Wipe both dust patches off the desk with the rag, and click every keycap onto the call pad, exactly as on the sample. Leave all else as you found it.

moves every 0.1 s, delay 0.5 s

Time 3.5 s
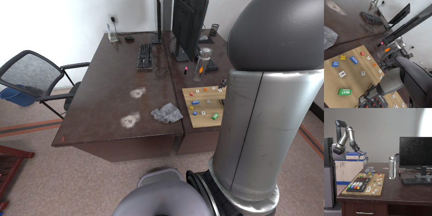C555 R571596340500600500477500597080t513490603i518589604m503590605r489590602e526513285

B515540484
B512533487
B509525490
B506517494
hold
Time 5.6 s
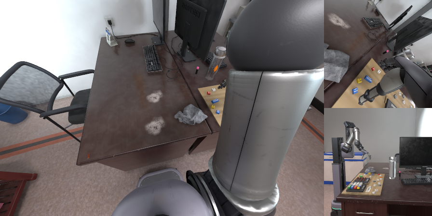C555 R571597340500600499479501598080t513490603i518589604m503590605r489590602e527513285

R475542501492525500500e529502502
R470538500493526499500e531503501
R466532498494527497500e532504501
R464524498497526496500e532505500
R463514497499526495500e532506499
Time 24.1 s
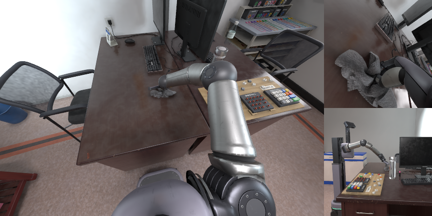C555 R499640388500600501502499600000t514541601i520548605m503544604r490542603e537553316

R420502485
R426502491
R462502504
R505502515
R544502521
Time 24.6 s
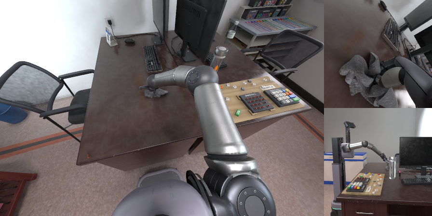C555 R476640386500600501502499600000t514541601i520548605m503544604r490542603e522557317

R565502521
R573502518
R575502516
R575502516
R574502515
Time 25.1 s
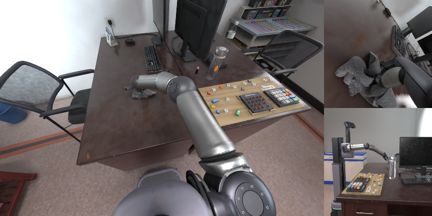C555 R465640388500600501502499600000t514541601i520548605m503544604r490542603e514564316

R565502513e537497500
R553500510
R535490506
R520476501
R514460489500505500500
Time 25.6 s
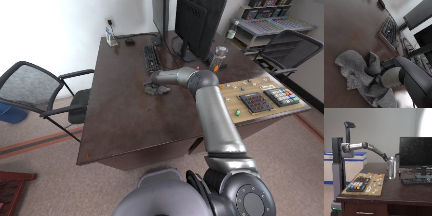C555 R490640394500600501502499600000t514541601i520548605m503544604r490542603e529561318

R515451474500510500500
R524460455500517500500
R532475439500523500500
R539490429499527500500
R541496424499529500500
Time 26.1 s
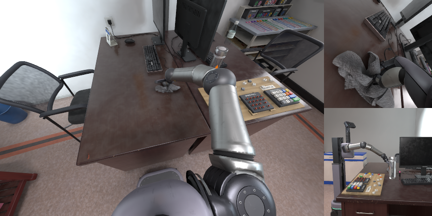C555 R506635397500600500503500600000t514541601i520548605m503544604r490542603e541556316

R542499422500530500500
R542499421500530500500
R542500421500530500500
R541499423499529499500
R536500433499526499500e525488475
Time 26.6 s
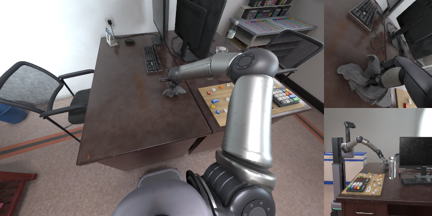C555 R517626380500600500527500596000t514541601i520548605m503544604r490542603e550541309

R529500446499521499500
R518500464500514499500
hold
hold
hold
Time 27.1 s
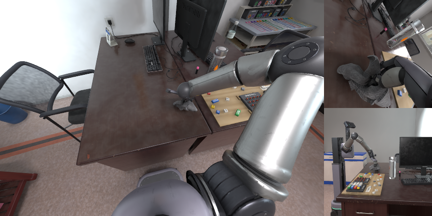C555 R533625351499600500561500579000t514541601i520548605m503545604r490542603e560530298

hold
R500499499499500500500
hold
hold
hold
